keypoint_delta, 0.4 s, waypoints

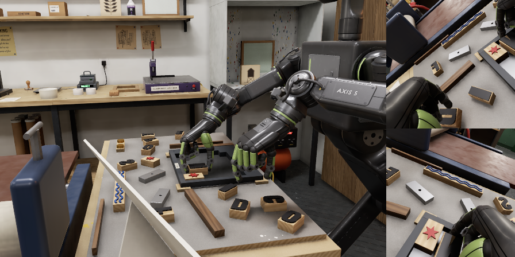R 5 342 861, 6 94 -33, -98 0 -19, 30, tips 15 15 124, 15 76 125, 6 45 63, -10 43 56, -22 42 50. L 132 300 703, 0 100 1, 98 0 19, 34, tips 15 -13 124, 15 -80 125, 6 -43 74, -10 -40 66, -21 -39 60. Base. Camera 386, 0 26 97, 100 2 0

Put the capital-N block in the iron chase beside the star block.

R501510496485501498514501503t501515498i502486498m500500500r500499500l501500500 L500500500504500501495500499t500500500i500501500m500500500r500500500l500500500 B500500500
